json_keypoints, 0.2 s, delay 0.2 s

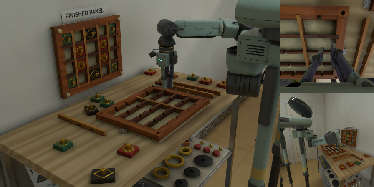R 586 -62 80, 1 0 -100, -1 -100 0, 20. Base. Camera -95 995 548, 57 -73 -38, -79 -61 -3
{"arm": {"points": [584.2, -61.7, 199.7, 585.8, -42.0, 79.6, 585.6, -82.3, 79.7]}, "base": [0.0, 0.0, 0.000]}

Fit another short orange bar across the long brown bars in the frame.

{"arm": {"points": [582.8, -154.9, 199.3, 583.5, -135.9, 79.2, 583.6, -176.2, 79.5]}, "base": [-0.3, 0.0, 0.000]}
